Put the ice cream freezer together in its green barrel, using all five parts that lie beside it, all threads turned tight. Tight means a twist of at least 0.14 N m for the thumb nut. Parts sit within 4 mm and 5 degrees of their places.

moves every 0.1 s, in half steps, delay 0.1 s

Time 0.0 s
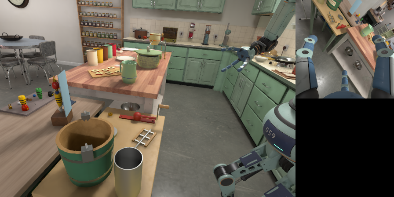C526 R614550471414545476467486593142t500418647i571541647m429541647e653451438

hold
B504499502
B514497509
B529494518
B542491526
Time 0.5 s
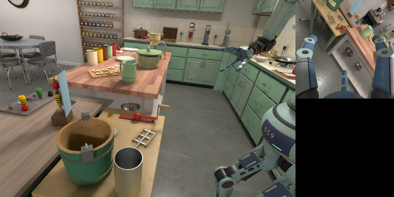C526 R610550470414545475465485593142t500418647i571541647m429541647e650451438

B552489531
B558488534
B560488536
B557488535
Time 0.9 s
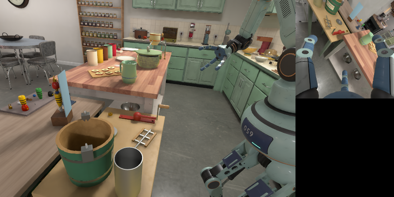C526 R578550469417545467456486589142t500418647i571541647m429541647e624451440

B551489531
B541491526
B529494519
B514497509
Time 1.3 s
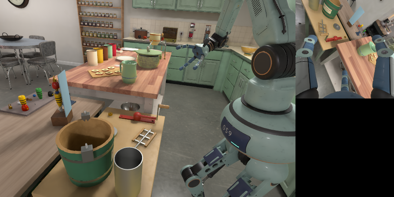C526 R548550465421546460449486585142t500418647i571541647m429541647e596451440

hold
hold
hold
hold
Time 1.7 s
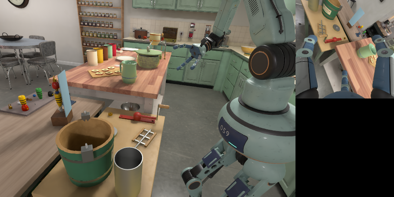C526 R547550464421545459448486584142t500418647i571541647m429541647e591451440

hold
hold
hold
hold
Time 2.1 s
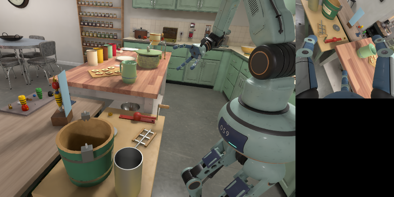C526 R547550464421545459448486584142t500418647i571541647m429541647e591451440

hold
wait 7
R493500484500498498500t500507500i494497500m506497500
R484500463502498496500t500512500i490494500m510494500
R471498436504496494500t500511500i490494500m510494500
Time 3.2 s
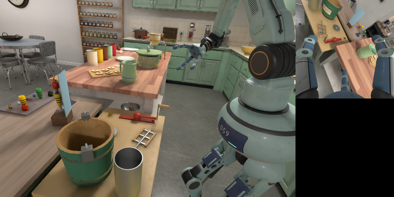C526 R546550463421546458447486584142t500420647i569540647m431540647e591450439

R460498416506492490500t500509499i491495499m509495499
R453500400509488484500t500506500i491495500m509495500
R447500391511486481500t500505500i490495500m510495500
R444500383513484479500t500505500i496498500m504498500
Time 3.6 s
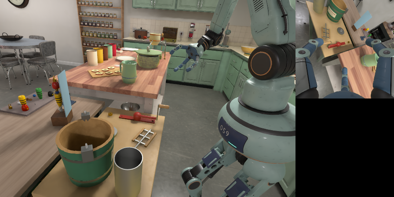C526 R539550446427553457442486580114t500434647i556532647m444532647e586444425

R446500381515482477500t500507500i496498500m504498500
R446502381517480475500t500508500i497498500m503498500
R446502383519480475500t500504501i488493500m512493500
R446502385521478475500t500501500i498499500m502499500
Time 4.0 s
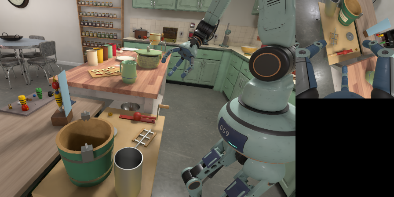C526 R527551420444570456430488570099t500442647i550529647m450529647e584437401

R444504385523478475500i500499500m500499500
R446506387525478475500t500501500i504502500m496502500
R445506389525478477500t500501500
R444508385525478479500
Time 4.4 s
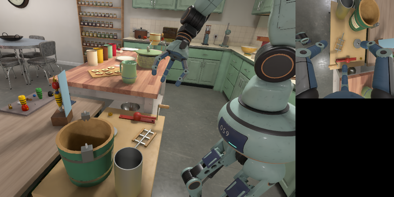C526 R517552395465586462418492557093t500443647i546527647m454527647e588435387

R444510385525478479500
R444514385525480481500
R442516381527480483500
R442520381525482485500
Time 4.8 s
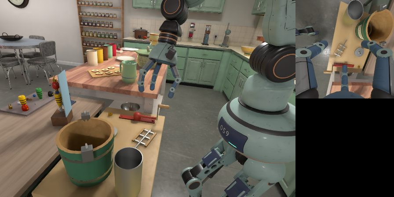C526 R506555371484596476409495541094t500444647i547527647m452527647e581437384

R446526383523484487500
R448534385521484489500
R449542391516486493500
R460552414512490495500
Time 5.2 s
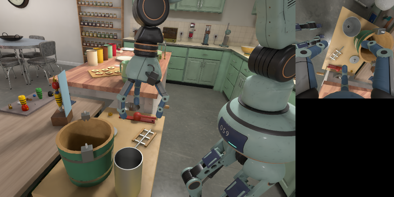C526 R495560346497600493404499528094t500444647i548527647m452527647e563446373

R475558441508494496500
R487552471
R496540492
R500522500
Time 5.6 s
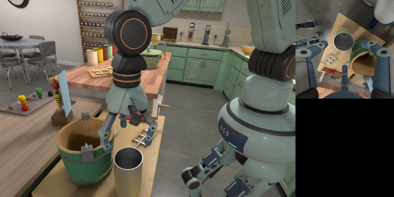C526 R489572332500600500403500523094t500444647i548527647m452527647e551457363

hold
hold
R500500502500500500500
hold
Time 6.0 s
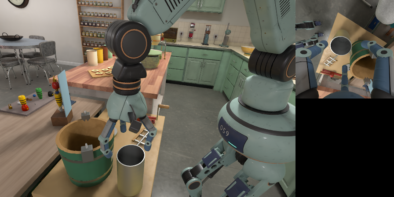C526 R489575332500600500403500523094t500444647i548527647m452527647e550458363

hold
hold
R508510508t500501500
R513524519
